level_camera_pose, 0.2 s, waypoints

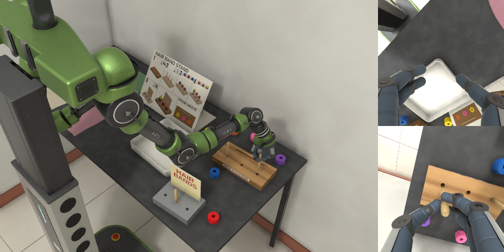R 311 1286 1156, 0 100 0, -95 0 32, 0, tips 0 -7 144, 12 8 146, -12 6 145. L -317 1221 1367, 0 100 0, -1 0 100, 50, tips 0 34 145, 12 -33 146, -12 -33 146. Base. Camera 2214, 0 69 73, 100 0 0
R578821539500600500405500532000t500500500i500500500m500500500 L421805592500600500499500600050t500500500i500500500m500500500 B500500500

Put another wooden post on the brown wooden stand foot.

R578823539499600499405499532000t500506497i500494498m500496498
